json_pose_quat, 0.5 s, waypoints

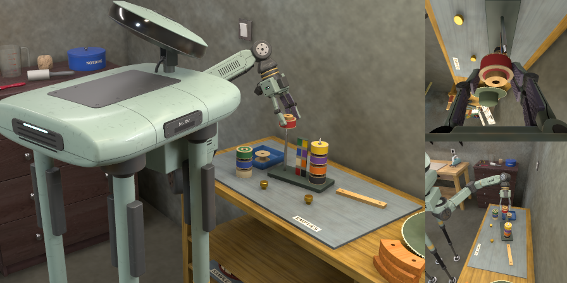R 737 -4 235, -2 -50 -86, 100 -4 0, 55. Base. Camera -832 -916 866, 73 58 -37, 62 -79 0
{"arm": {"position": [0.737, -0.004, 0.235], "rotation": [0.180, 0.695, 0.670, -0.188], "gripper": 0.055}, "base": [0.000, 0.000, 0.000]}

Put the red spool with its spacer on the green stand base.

{"arm": {"position": [0.755, 0.009, 0.223], "rotation": [0.180, 0.695, 0.671, -0.186], "gripper": 0.053}}
